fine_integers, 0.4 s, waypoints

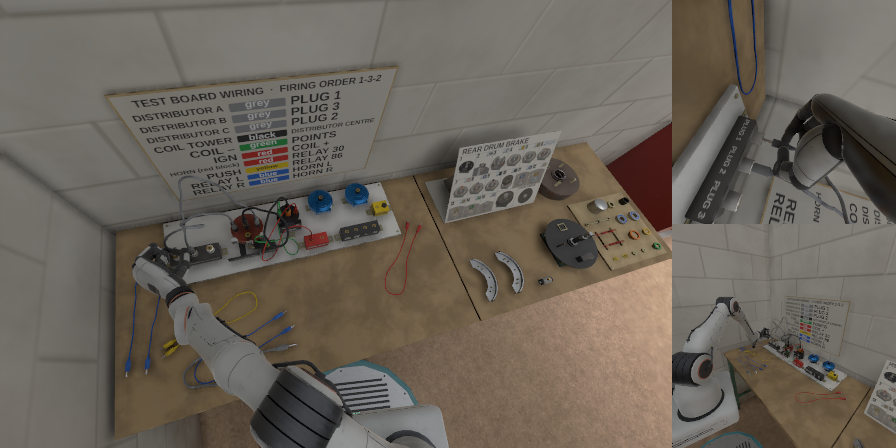R 662 602 110, 93 -5 -37, 8 99 7, 0, tips 24 52 154, 26 81 157, 9 64 90, -14 60 80, -31 59 72. Base. Camera 300 244 989, 42 -14 -89, -9 -99 11
66195,60204,11018,1237,19479,136,0,2415,5195,15442,2591,8059,15651,902,6385,8959,-1443,6021,7968,-3138,5919,7229,0,0,0

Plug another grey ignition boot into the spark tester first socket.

66197,60014,10096,1227,19493,113,0,2730,7249,14413,2977,6145,14525,903,6395,8961,-1473,6055,7943,-3083,5913,7217,-9,-26,-1
